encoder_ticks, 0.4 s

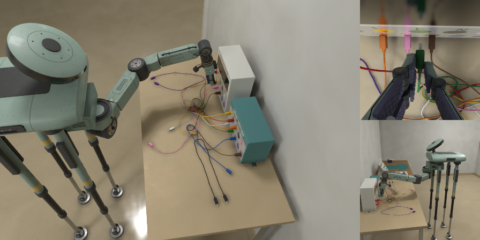R joints -64 98 79 64 -92 -89 -2, 825 331 121, 24 0 -97, 1 -100 0, 12. Torso joints 607. Base. Camera 474 -804 1175, 9 63 -77, 99 -14 0
1324,3158,2952,2778,1003,1035,2026,12,607,0,0,2048

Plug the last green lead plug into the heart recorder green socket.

1340,3158,2953,2752,1007,1036,2034,0,607,0,0,2048
